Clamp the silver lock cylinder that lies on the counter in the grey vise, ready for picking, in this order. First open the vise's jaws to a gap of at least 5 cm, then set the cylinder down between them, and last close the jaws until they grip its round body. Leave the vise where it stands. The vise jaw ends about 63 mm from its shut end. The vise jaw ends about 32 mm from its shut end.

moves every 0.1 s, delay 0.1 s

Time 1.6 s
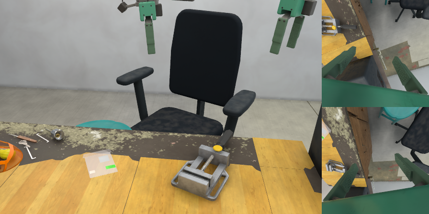C526 R493567490509599492496508600104e524528578 L586558457490599501568506573104e629522539

hold
B500497506
B498488520
B497477538
B496468553
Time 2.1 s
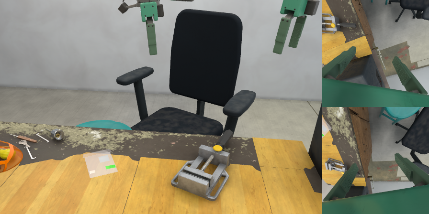C526 R494567487509599493492508599104e522528577 L588558457490599501565506576104e629522540

B497464561
B497464561
B497469553
B497478538
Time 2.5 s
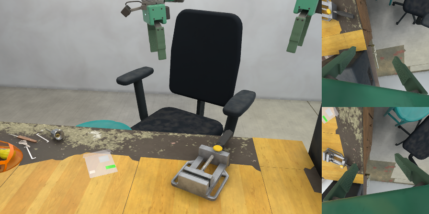C526 R499567474510599494475508596104e512528568 L597558462489599499551506586104e623522550

B498489519
B498494512
B495489522
B491478541
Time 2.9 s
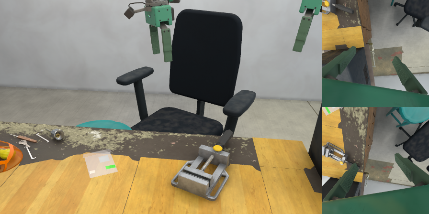C526 R502567470510599495468508595104e508528564 L601558464490599498545506589104e620522554

B488469556
B487464562
B488466559
B490472550
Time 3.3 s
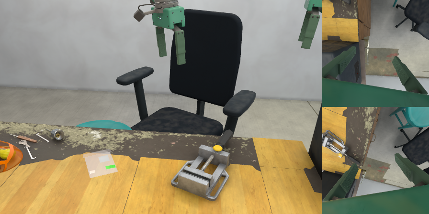C526 R509567463511599497454508588104e501528558 L608558473490599497531506595104e614522564

B493481534
B496491516
hold
hold
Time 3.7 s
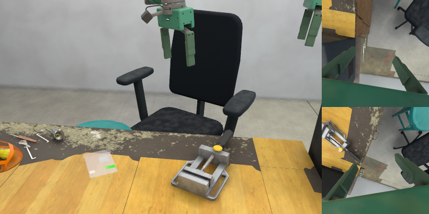C526 R513567460511599498446508584104e496528552 L611558478490599496522506597104e608522571

hold
hold
hold
R500500498 L499500499499502499500
R501500495499499501500 L497500498498506498500
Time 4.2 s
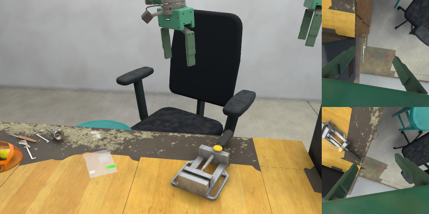C526 R514567460511599498447508584104e497528553 L611558478490599496523506597104e608522571

R501499488498498502500 L493500494496515495500
R502499480497496503500 L489499490493525492500
R502494472496495504500 L485497486492533488500
R503490469495495504500 L482494485491538485500
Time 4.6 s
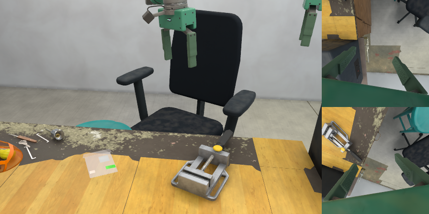C526 R514567456509600496444509583104e497528549 L609558476496600492541509591104e606524571

R503485467494495504500 L481491484493540483500
R503483467494494505500 L481489485494541482500
R504480466494494505500 L481487484496541480500
R504479467495494505500 L481486484497540479500
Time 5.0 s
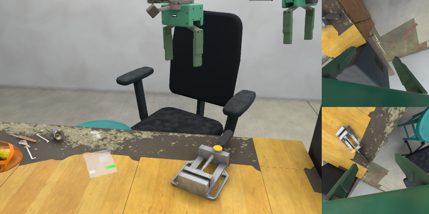C526 R515562443504599490437510577104e499525540 L601555470510597480583503555104e600527571

R503480467495495505500 L481486484499539478500
R503480467495495506500 L482485484500538477500
R503480467495495506500 L482485484502538475500
R504480467495494506500 L481486485503537474500
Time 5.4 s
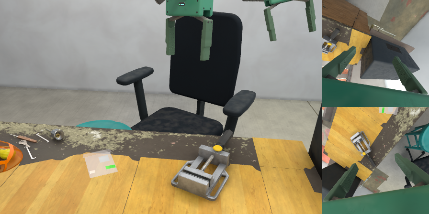C526 R516554429497599483431510572104e502519529 L594549463525592468597475504104e593528570

R503480467495494505500 L480486485505536473500
R503480468495494505500 L481485485506534472500
R503480467495495506500 L481484485508533471500
R504480467495495506484 L481484485509532470500
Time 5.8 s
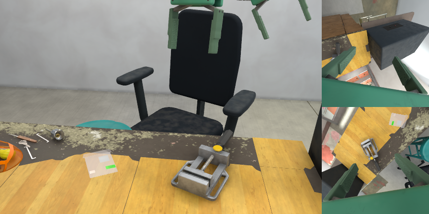C526 R518546416492597477425509565104e505512520 L586543457539582458572444458104e586526568

R504480467495495506500 L481485485510531469500
R503480467495494506500 L481485485511529469500
R503480467496494506500 L482486487512526470500
R503483473496496505500 L488490491508516481500
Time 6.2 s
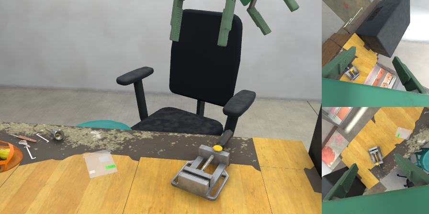C526 R519538403485594470419506559104e509503511 L578537451551569449519433428104e580523567

R502490485498498503500
R501499496499499501500
hold
hold
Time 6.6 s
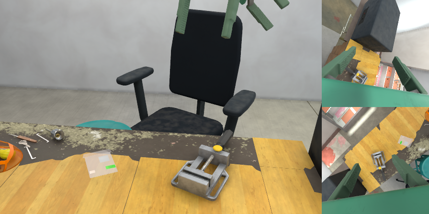C526 R520534396482593467417504555088e510496507 L575535449555564446497437422104e577522566

hold
hold
R500500500
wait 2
B498498504
B493491517
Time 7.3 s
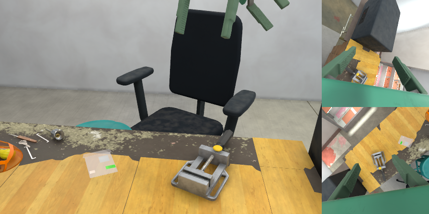C526 R520534396482593467417504555088e510497507 L575535449555564446498437422104e577522566

B486481534
B479471550
B475465561
B474462566
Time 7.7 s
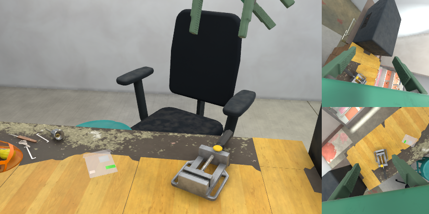C526 R530534396485593465412504548088e510497506 L580535454559564451505437423104e572522570

B474462566
B477467558
B482475545
B489485528
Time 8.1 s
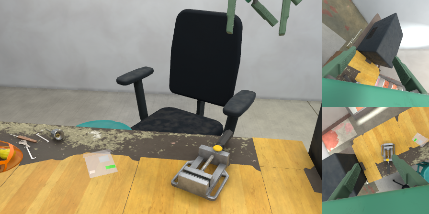C526 R549534400492593463405504531088e510497503 L588535466567564463519437425104e558522579

hold
hold
hold
hold
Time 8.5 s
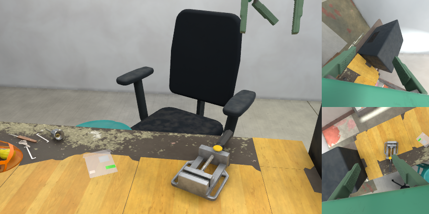C526 R554534401494593463403504526088e510497503 L590535469569564466523437426104e555522580

hold
hold
R497500498500501500500 L498500498501502499500
R491500496500502500500 L496499494502506497500
R479500490501505500500 L489498485505515493500
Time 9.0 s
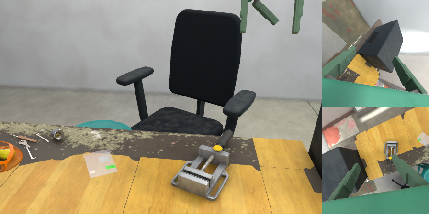C526 R554534401494593463404504526088e510497503 L590535469569564466522437425104e555522580

R468499485502507501500 L483498476508523489500
R458499481502509501500 L476497467510530483500
R454499479502510501500 L472495462511534479500
R452500479502511501500 L469495460511536475500
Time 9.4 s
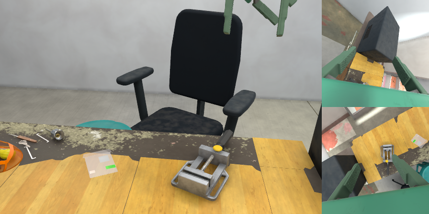C526 R545534396490593465406503533088e506494499 L585534462567560456498442418104e553522580

R454498478502510501500 L469494459511535473500
R463499483501508501500 L470496461509533471500
R472500487501507501500 L470494462508531470500
R485500493 L474496469506526472500
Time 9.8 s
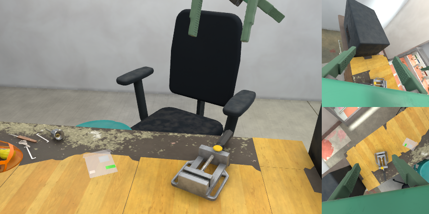C526 R525533387484594470412500547088e500488493 L572532444557544431437470428104e550521579

R493499497 L479495474504520477500
L486498484502513485500
L493499492500506493500
hold
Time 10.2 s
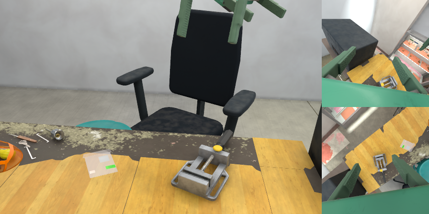C526 R521533385483594471414500550088e499486492 L563530434548533419414499449104e549520578

L500500499500501500500
L500500500
hold
hold
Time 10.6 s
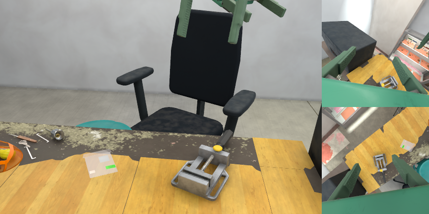C526 R521533385483594471414500550088e499486492 L563530433547532418413501450104e549520578

R500501500 L500501500
R500504500e500505499 L500503500e500504500
R500509500e500510499 L500508500e500509500
R500514500e500515499 L500513500e500514500
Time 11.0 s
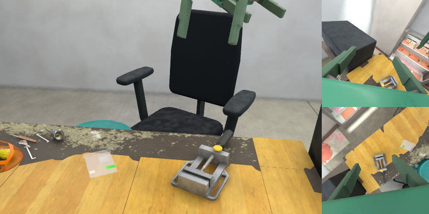C526 R521534385483594470414500550088e499487492 L563531433547532418413500450104e549520578

R500517500e500517500 L500517500e500518500
R500520500e500521500 L500521500e500522500
R500525500e500525500 L500525500e500525500
R500529500e500527500 L500529500e500526500
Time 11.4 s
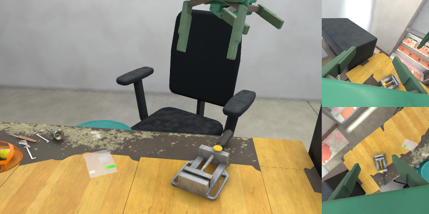C526 R521540385483594470414500550088e499494492 L563537433547532418413500450104e549527578

R500530500e500527500 L500530500e500526500
R500528500e500527500 L500529500e500526500
R500525500e500525500 L500525500e500525500
R500525500e500525500 L500524500e500525500
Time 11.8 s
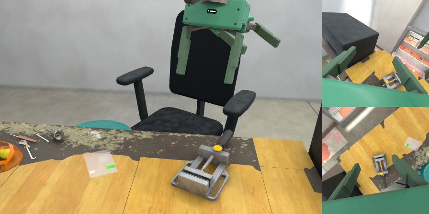C526 R521552385483594471414500550088e499505492 L563549433547532418413501450104e549537578

R500524500e500524500 L500524500e500524500
R500525500e500525500 L500525500e500524500
R500524500e500524500 L500524500e500524500
R500523500e500524500 L500523500e500524500
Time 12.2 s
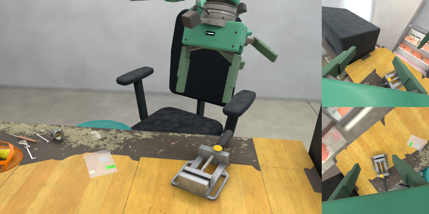C526 R521562385483594471414500550088e499515492 L563559433547532418413500450104e549547578

R500523500e500524500 L500523500e500523500
R500522500e500523500 L500522500e500523500
R500523500e500523500 L500523500e500523500
R500522500e500522500 L500522500e500523500
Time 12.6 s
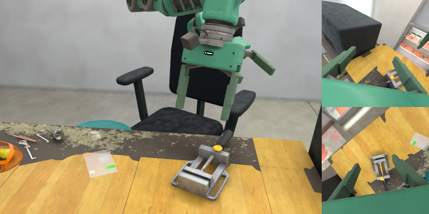C526 R521572385483594471414500550088e499524492 L563568433547532418413500450104e549557578

R500523500e500523500 L500523500e500523500
R500523500e500523500 L500523500e500523500
R500523500e500523500 L500523500e500523500
R500523500e500523500 L500523500e500523500
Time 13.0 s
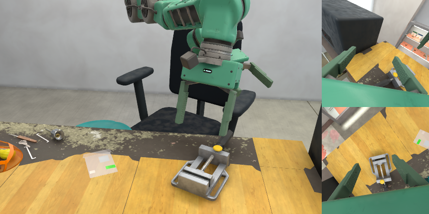C526 R521582385483594470414500550088e499533492 L563579433547532418413500450104e549566578

R500523500e500523500 L500522500e500523500
R500523500e500523500 L500523500e500523500
R500523500e500523500 L500523500e500523500
R500522500e500522500 L500523500e500522500
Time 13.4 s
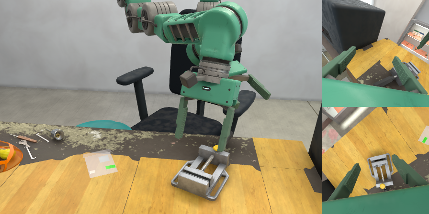C526 R521590385483594471414500550088e499543492 L563587433547532418413500450104e549575578

R500522500e500522500 L500522500e500522500
R500522500e500522500 L500522500e500522500
R500521500e500522500 L500521500e500522500
R500519500e500521500 L500519500e500522500
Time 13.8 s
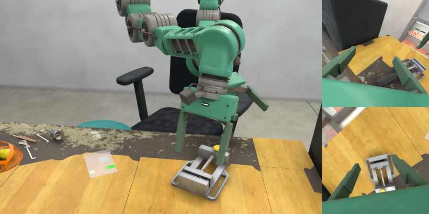C526 R521599385483594471414500550088e499552492 L563596433547532418413500450104e549584578

R500515500e500518499 L500515500e500520499
R500510500e500513500 L500510500e500514499
R500505500 L500505500e500507500
L500502500
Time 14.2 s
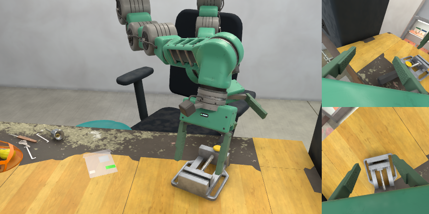C526 R521605386483594471414500550088e499559492 L563602433547532418413500450104e549592578

hold
hold
hold
R499501500 L499503500
R497503501 L498505501
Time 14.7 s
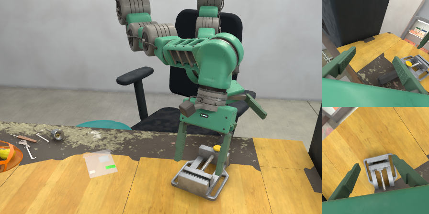C526 R521606385483594471414500550088e499559492 L563602433547532418413500450104e549592578

R496507501 L496510503
R495513501 L495514505
R496520498 L495516505500499500500
R496525496 L496512503
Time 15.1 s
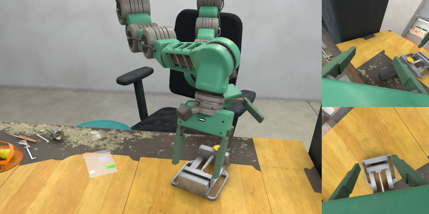C526 R519608386483594471414500550088e498562492 L562606434547532418413501451104e549594579

R497525495 L497507501
R498519495500500499460
R499513497500500499460
R499505498500500500460
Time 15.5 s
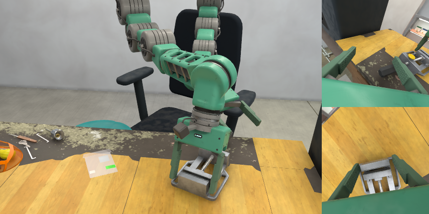C526 R518618384483594471414500550088e498564492 L560609435548532418414500450104e548595579

R500501499
hold
R500502500500500500460
R499503501500500500460
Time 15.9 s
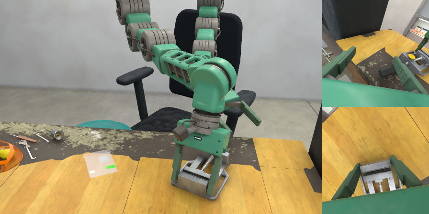C526 R518619383483594471414500550075e498564491 L560609435548532418414500450104e548595579

R499506501500500500460
R499508502500500500490
R499508502500500500490
R499508502500500500490
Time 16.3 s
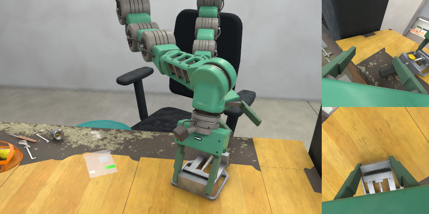C526 R518619383483594471414500550072e498564491 L560609434548532418414500450104e548595579

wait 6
L500501502
hold
hold
hold
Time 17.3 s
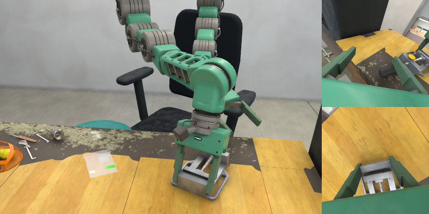C526 R518619383483594471414500550072e498564492 L560609435548532418414500450104e548595580

L498508503
L500516501
L523526488
L545530475
L544522479
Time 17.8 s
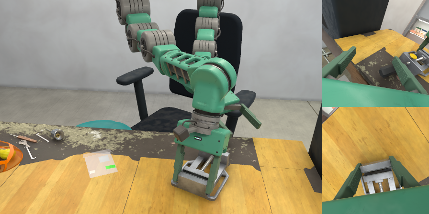C526 R518619383483594470414500550072e498564492 L561611434548531418414499450103e549594578

L520506494
L480487516
L453477529
L456488527
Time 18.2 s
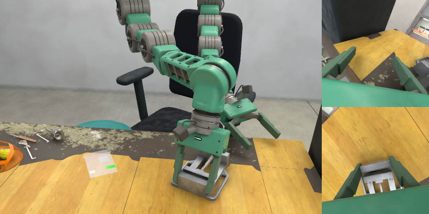C526 R518619383483594470414500550072e497565492 L571614429548532418414500450104e552590575

L484507512500500499500
L523522489
L546531475
L544522478
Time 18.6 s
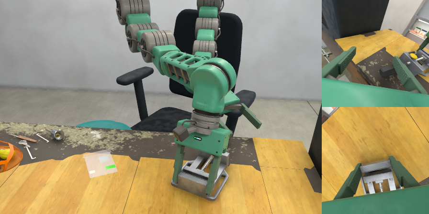C526 R518619383483594470414500550072e498565492 L563612433548530417413499450102e549595579

L521506494
L480487516
L453477529
L457488526
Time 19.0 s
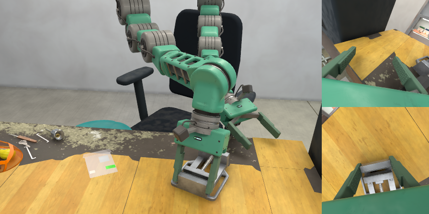C526 R518619383483594470413500550072e497565492 L571614429547532418413500450104e552591576

L483506512
L523522489
L546531475
L544522478
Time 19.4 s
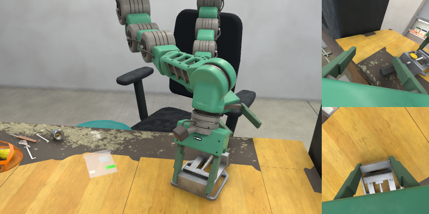C526 R518619383483594470414500550072e498565492 L563612434547530417413499450103e549595579

L521506493
L481487515
L454477529
L457489526
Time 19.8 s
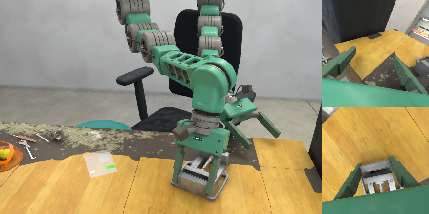C526 R518619383483594470413500550072e497565492 L573616428547532418413500450104e552591576

L483506512
L523522489
L546531475
L544522478
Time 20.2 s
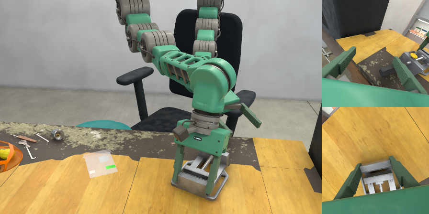C526 R518619383483594470413500550072e498565492 L561611435547530417413499450103e549595580

L521506493
L481487515
L454478529e482524524
L457488526e484521521
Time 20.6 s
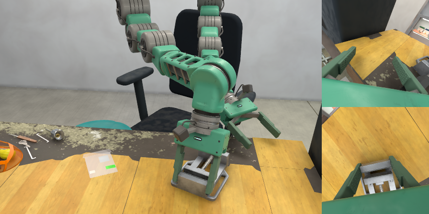C526 R518619383483594470413500550072e497565492 L573616429547532418413500450104e553591576

L484506511e494509508
L523521489e507492490
L547531475
L544522478
